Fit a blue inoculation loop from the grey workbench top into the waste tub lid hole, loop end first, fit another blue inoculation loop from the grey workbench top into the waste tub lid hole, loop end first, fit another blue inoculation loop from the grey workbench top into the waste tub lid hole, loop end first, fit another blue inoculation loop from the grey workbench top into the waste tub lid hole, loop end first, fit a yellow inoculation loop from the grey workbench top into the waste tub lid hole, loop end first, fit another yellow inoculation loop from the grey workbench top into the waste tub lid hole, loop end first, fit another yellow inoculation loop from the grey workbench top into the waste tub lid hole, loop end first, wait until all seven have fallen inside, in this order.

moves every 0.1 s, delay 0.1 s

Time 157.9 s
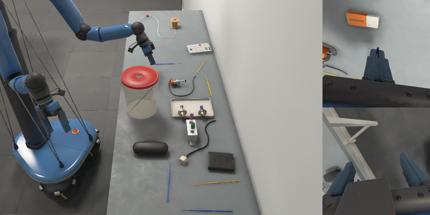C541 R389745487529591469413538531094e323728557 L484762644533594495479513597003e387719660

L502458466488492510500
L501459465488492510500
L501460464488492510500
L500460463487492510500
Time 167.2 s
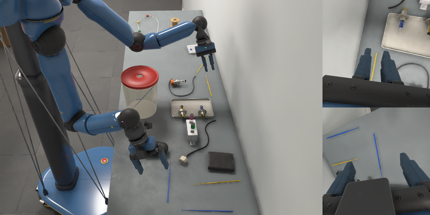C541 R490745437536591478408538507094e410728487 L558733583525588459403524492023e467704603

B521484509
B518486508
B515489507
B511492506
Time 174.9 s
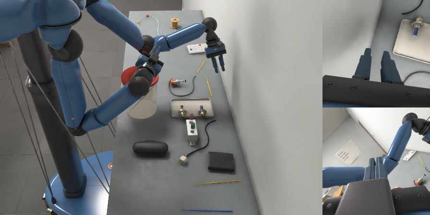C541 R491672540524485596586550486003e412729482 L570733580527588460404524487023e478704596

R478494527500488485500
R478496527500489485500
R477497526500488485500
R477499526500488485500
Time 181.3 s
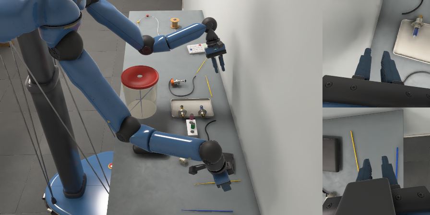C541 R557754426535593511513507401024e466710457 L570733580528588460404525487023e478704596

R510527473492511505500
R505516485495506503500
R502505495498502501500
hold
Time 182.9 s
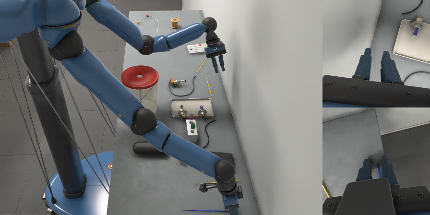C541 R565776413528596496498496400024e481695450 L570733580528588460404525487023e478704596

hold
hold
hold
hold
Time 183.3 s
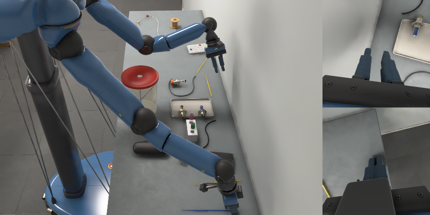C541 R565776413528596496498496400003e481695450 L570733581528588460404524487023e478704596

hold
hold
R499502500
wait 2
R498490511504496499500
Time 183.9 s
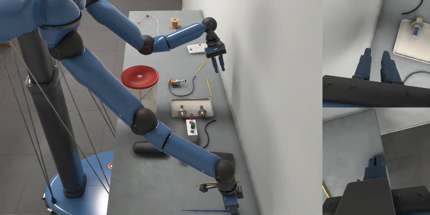C541 R565776413528596496498496400003e481695450 L570733581528588460404525487023e478704596

R496476522508492498500
R494465530511489496500
R491459536513487494500
R487458539513487493500
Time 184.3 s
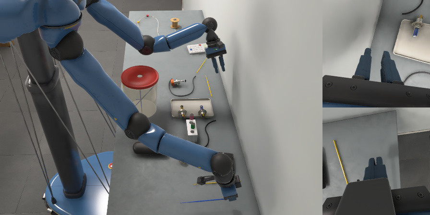C541 R564767421531595508508506400003e475702453 L570733580527588460404524487023e478704596

R485460539513487492500
R484462540513487492500
R482463542512488491500
R481465544512488491500
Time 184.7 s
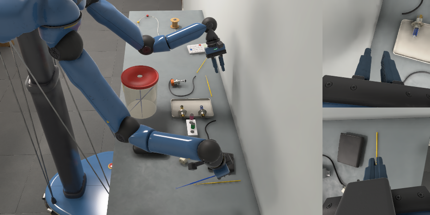C541 R556748440539586534530523407003e465711457 L570733580527588460404524487023e478704596

R480466545512487491500
R479466545512487491500
R478467545512487491500
R478467545512488491500
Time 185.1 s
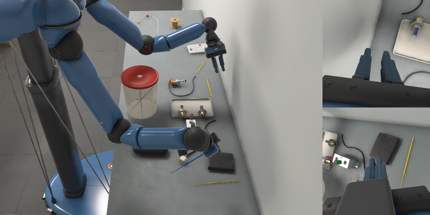C541 R547733459542573554550532419003e457717461 L570733580527588460404524487023e478704596

R477467544512488491500
R477467544512488491500
R477467543511488491500
R476466543511488491500
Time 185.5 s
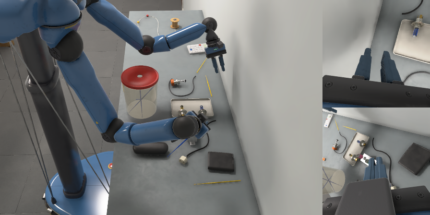C541 R537719478540557572567536435003e450721466 L570733580527588460404524487023e478704596

R475464542511488491500
R475464541511488491500
R475464540511488492500
R474464539511488492500
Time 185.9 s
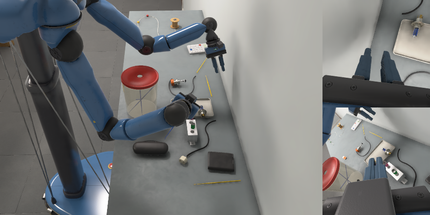C541 R527704496532540586581535453003e446724470 L570733580527588460404524487023e478704596

R473464539510488492500
R472465539510488493500
R471465538510488493500
R470466538510487493500
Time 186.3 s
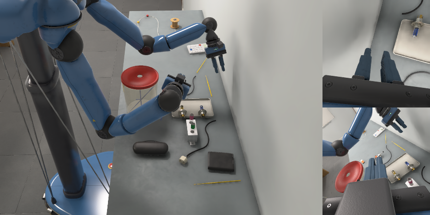C541 R515689513520524595591531473003e443725474 L570733580527588460404524487023e478704596

R469468538510487494500
R468470539510486494500
R466472539510485494500
R465475539510485495500
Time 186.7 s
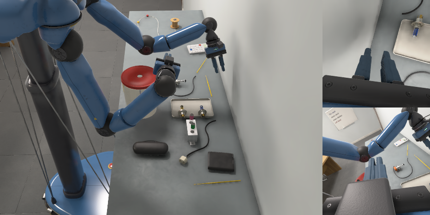C541 R503677528505511599597525493003e442725478 L570733580527588460404524487023e478704596

R465479539511485495500
R464484540511485495500
R463489540510485495500
R463496540510485494500
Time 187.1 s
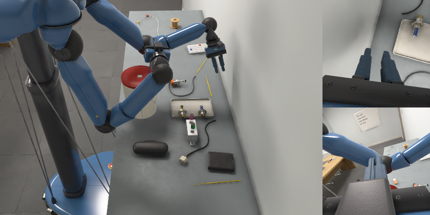C541 R486668547480494598597515521003e440726483 L570733580527588460404524487023e478704596

R464503538510485494500
R468508533509488494500
R474510526508491495500
R485508514
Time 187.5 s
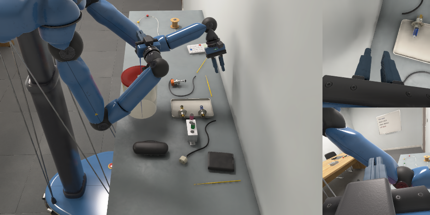C541 R472669561462485591592504539003e435727488 L570733580527588460404524487023e478704596

R495503504501499499500
hold
hold
R501509499
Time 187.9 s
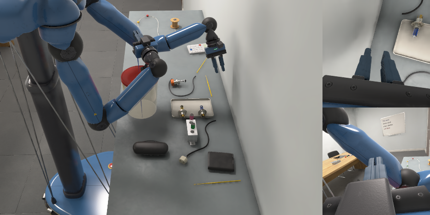C541 R468671565458482589590500543003e433727488 L570733580527588460404524487023e478704596

R501519499
R501531497
R501539497499500499500
R498539502494500497500
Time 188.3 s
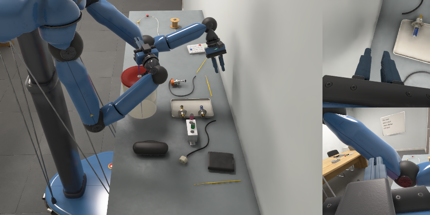C541 R469681564458482589590500543003e429728486 L570733580527588460404524487023e478704596

R496535509488500495500
R496533510485500493500
R497532507486500493500
R500535499490500495500
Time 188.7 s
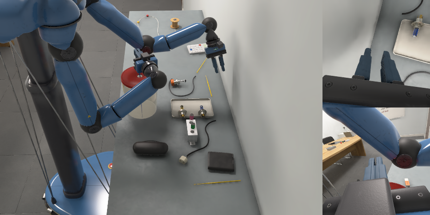C541 R468697567457501590590500543003e425728485 L570733580527588460404524487023e478704596

R503538492494500497500
R504538490497500499500
R503535492
R502526495
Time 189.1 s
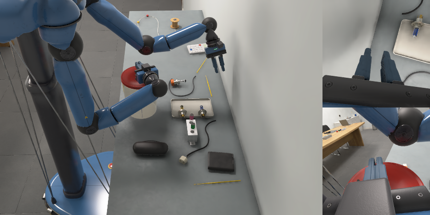C541 R469713564457509590590500543003e422729484 L570733580527588460404524487023e478704596

R501517498499500499520
R501509499
R500502499500500500500
hold
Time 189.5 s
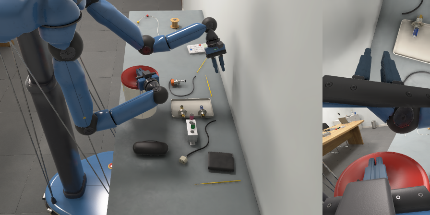C541 R469719563457510590590500543003e421729483 L570733580527588460404524487023e478704596

hold
hold
hold
hold
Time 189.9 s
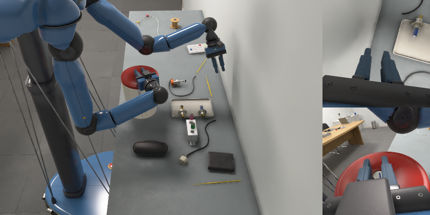C541 R469719563457510590590500543023e421729483 L570733580527588460404524487023e478704596

hold
R514494488496506502500
R529488476492512504500
R537488469491515505500
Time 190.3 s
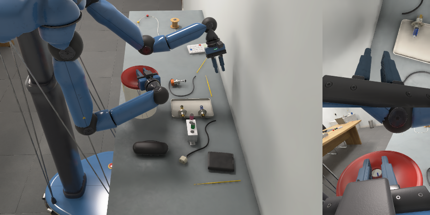C541 R474718559463513592593503537023e421729483 L570733581527588460404524487023e478704596

R539492467490516505500
R539497466489515505500
R538501466489515505500
R538505465489515505500
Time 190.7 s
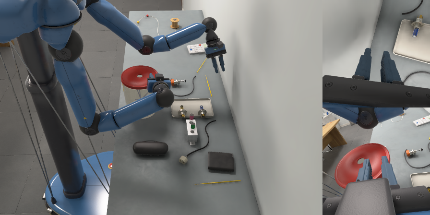C541 R488715547480523595598513517023e425728483 L570733580528588460404524487023e478704596

R538509465489515506500
R538512465489515506500
R537514464489515506500
R537516464489515507500
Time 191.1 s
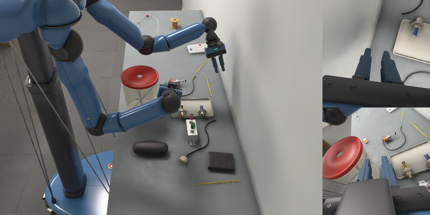C541 R507719529501540592597523489023e432728481 L570733580528588460404524487023e478704596

R536518464489515507500
R535519464488515506500
R535519463488515506500
R536519463489515506500
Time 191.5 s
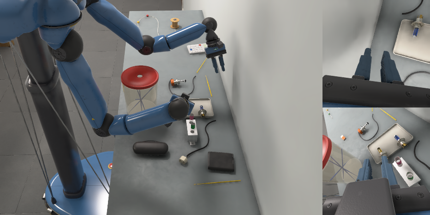C541 R522727513516555582589529464023e440726478 L570733580527588460404524487023e478704596

R535518463489515507500
R535518462488515507500
R535518461488515506500
R534517461488515505500
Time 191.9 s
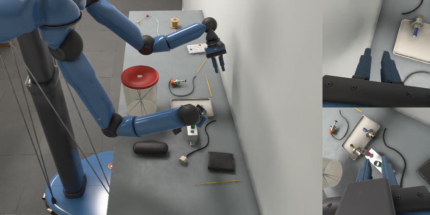C541 R538735497526569567575529441023e449723475 L570733580528588460404524487023e478704596

R534517461488515505500
R533516461489515505500
R533516461489515505500
R532517461488516505500
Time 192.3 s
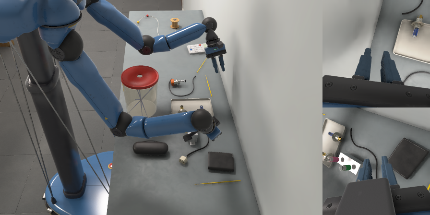C541 R552743480533581549558524422023e458719471 L570733580528588460404525487023e478704596

R530518462488516505500
R528520463488515505500
R527521465488515506500
R524524467488515506500
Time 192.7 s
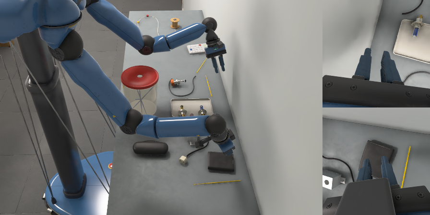C541 R564750466534589529539515409023e468712469 L570733580528588460404525487023e478704596

R521526470489515505500
R518528473489515505500
R514527478490513504500
R507516488494508502500
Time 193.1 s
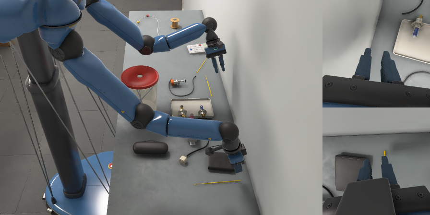C541 R574763451529596505515501401023e478704467 L570733580528588460404525487023e478704596

R502505497
hold
hold
hold
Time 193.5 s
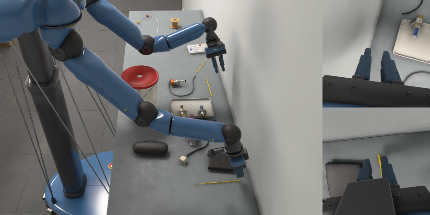C541 R575766449528596500510497401023e481701467 L570733580527588460404524487023e478704596

R500500500
R504507499
R510519497
R510522497
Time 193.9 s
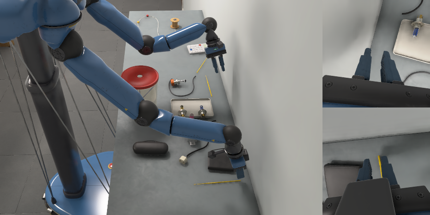C541 R577768449528596500510497401023e482700467 L570733580528588460404524487023e478704596

R505518498
R501511499
R500505500
R499502500
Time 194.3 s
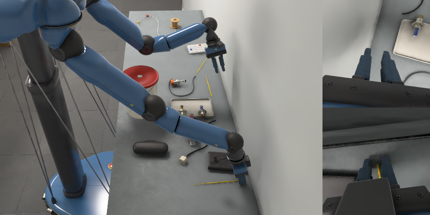C541 R579776448528596500510497401023e488693465 L570733580527588460404524487023e478704596

hold
hold
hold
R500501500500500500477
hold
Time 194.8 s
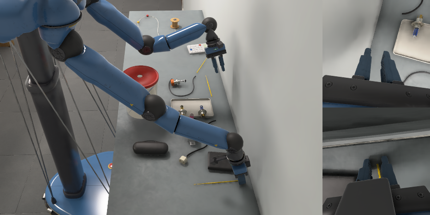C541 R579776448528596500510497401023e489692465 L570733580527588460404524487023e478704596

hold
hold
hold
hold
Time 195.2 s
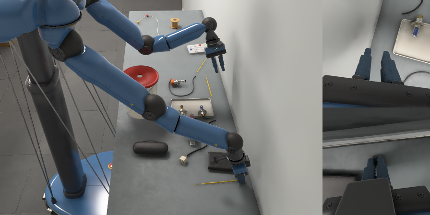C541 R579776449528596500510497401004e489692465 L570733581528588460404525487023e478704596

R500501499
hold
hold
hold
R500502500
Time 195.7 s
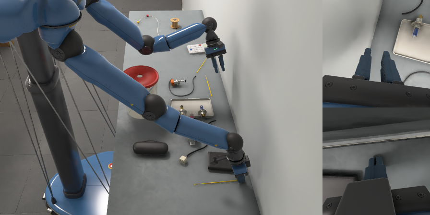C541 R579776448528596500510497401003e489692465 L570733580528588460404525487023e478704596

hold
hold
R498490511505496500500
R496477522509492499500
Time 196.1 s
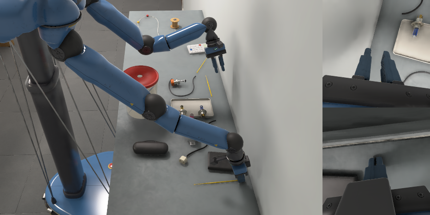C541 R578775449528596501511498401003e489691465 L570733580528588460404525487023e478704596

R492466529512489498500
R488461533514488496500
R484459534514488495500
R481460535514488494500
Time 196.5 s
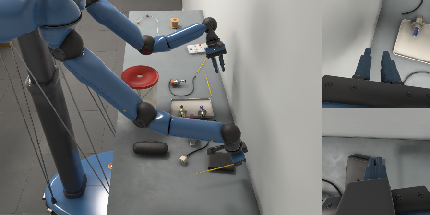C541 R575761461531592523527515405003e480702467 L570733580527588460404524487023e478704596

R479461536514488494500
R477462536514487494500
R474462536514487493500
R472463536514488493500
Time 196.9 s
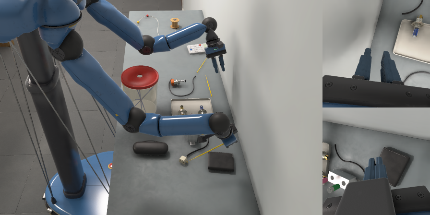C541 R565744477533583546545529416003e471710469 L570733580527588460404524487023e478704596

R471464537513488493500
R471464537513488493500
R470463536513488493500
R470463535513488493500
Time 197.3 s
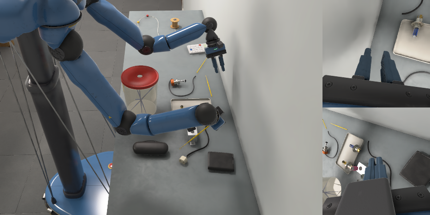C541 R552728492532569566562537431003e462716471 L570733580527588460404524487023e478704596

R470463535513488493500
R470463535513488493500
R469462534513489493500
R469461533512489493500
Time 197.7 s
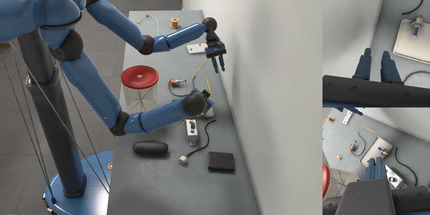C541 R539712507526552581577541450003e456720474 L570733580527588460404524487023e478704596

R469461532512488493500
R468462532512488493500
R467462532512489493500
R466462531512488493500
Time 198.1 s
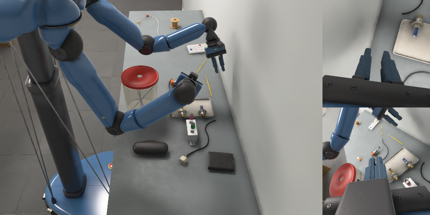C541 R526696521516535592587538470003e452722476 L570733580527588460404524487023e478704596

R465463530512488493500
R464465530513488494500
R463466531513487494500
R461469531512487493500
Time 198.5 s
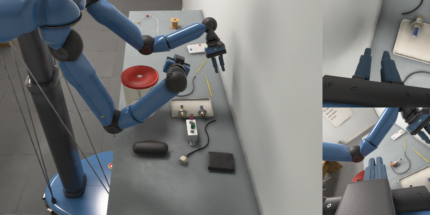C541 R510680534502517599594533493003e450723480 L570733580527588460404524487023e478704596

R460473530512487493500
R459476530512487494500
R459482530512487494500
R459488530512486494500
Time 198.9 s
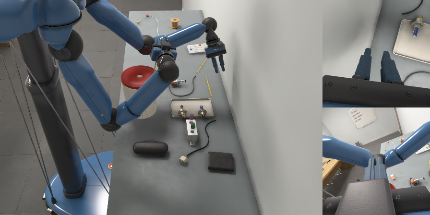C541 R493669548483500599596522517003e446724484 L570733580527588460404524487023e478704596

R459495530512487493500
R460502529512488493500
R463508524511489493500
R470511519509492493500
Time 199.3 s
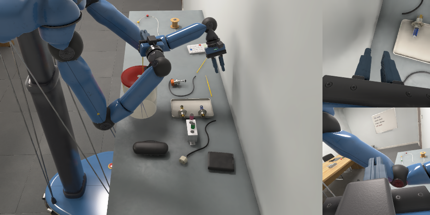C541 R477667560466487593593509535003e438726488 L570733580527588460404524487023e478704596

R483508510505496496500
hold
R500501500
hold
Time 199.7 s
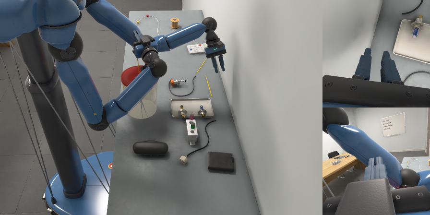C541 R468671565458482589590500543003e432727488 L570733580528588460404525487023e478704596

R500501500
R500508499
R501518498
R501531497
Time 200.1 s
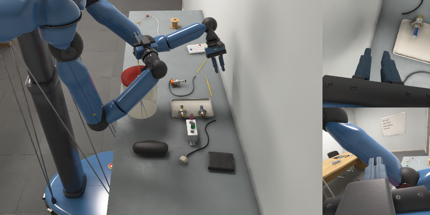C541 R469672565458482589590500543003e432728488 L570733580527588460404524487023e478704596

R501539497499500499500
R498539503494500497500
R496535509488500494500
R495533510485500493500
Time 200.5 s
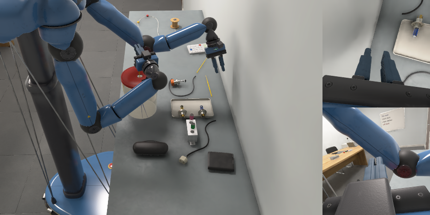C541 R468689565458488590590500543003e425728485 L570733580527588460404524487023e478704596

R497532507486500493500
R500535499490500495500
R503538492493500497500
R504538490
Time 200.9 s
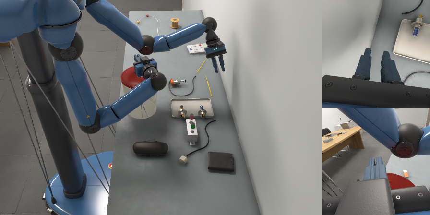C541 R468705566457508590590500543003e424728485 L570733581527588460404524487023e478704596

R504535492
R503526495
R501517497500500500520
R500508499
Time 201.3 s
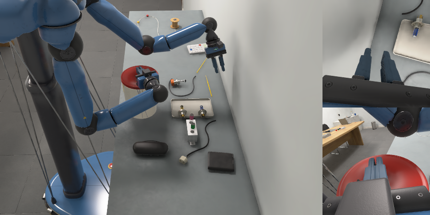C541 R469718563457509590590500543003e421729483 L570733580527588460404524487023e478704596

hold
hold
hold
hold
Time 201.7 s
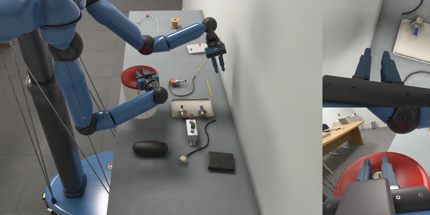C541 R469719563457509590590500543023e421729483 L570733580527588460404524487023e478704596

hold
hold
R509495483496506499500 L499505500501500501500
R519490466492512498500 L498510501502500502500
R523489458490514497500 L498513500502501502500
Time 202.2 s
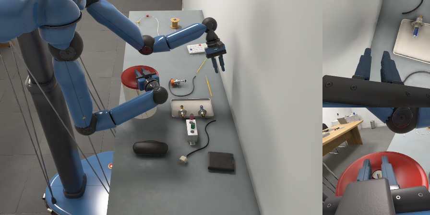C541 R471718560461512591592501540023e420729483 L570734581527588461404524488023e478704596

R524491455490514498500 L498514500502501502500
R524495454489515498500 L497516501503500502500
R524500455489515498500 L497517502503500503500
R523505456489515498500 L498517502503501503500
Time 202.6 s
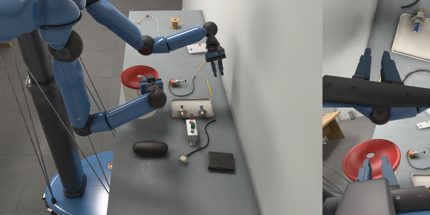C541 R480715543479525595598502521023e418729482 L569739581524590463403521489023e477704595

R522509455489515499500 L498516501502501502500
R521512454489515499500 L497517501503500503500
R521513454489516498500 L497518502503500503500
R522513453489516498500 L497516501503501502500
